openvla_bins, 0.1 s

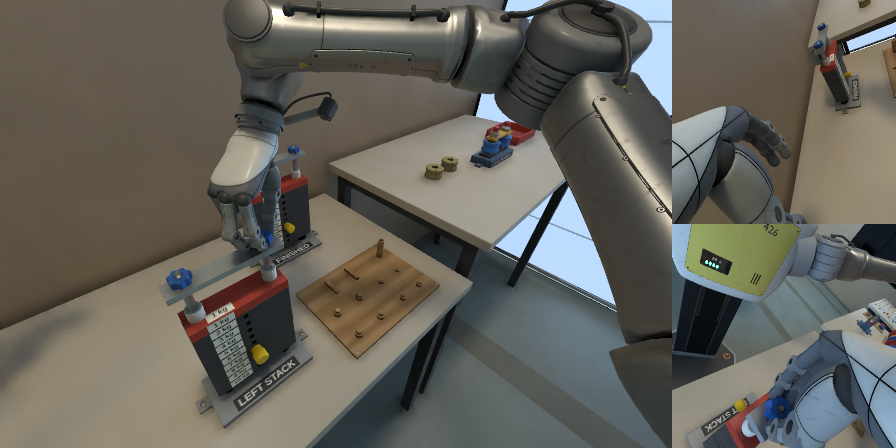R -111 17 428, 1 80 60, -37 55 -74, 19, tips 15 30 134, 27 65 136, 7 66 135, -11 45 62. L -500 -20 363, 0 81 58, -24 57 -79, 62, tips 12 -12 134, 26 -90 135, 7 -90 135, -11 -43 71. Base. Head -11 36. Camera 570, 0 -81 -59

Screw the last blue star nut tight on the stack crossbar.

128 128 128 127 158 150 11 128 129 128 128 128 128 128 128 128 128 128 128 128 128 128 128 128 128 151 128 128 128 128 128 128 128 128 128 128 128 128 128 128 128 128 128
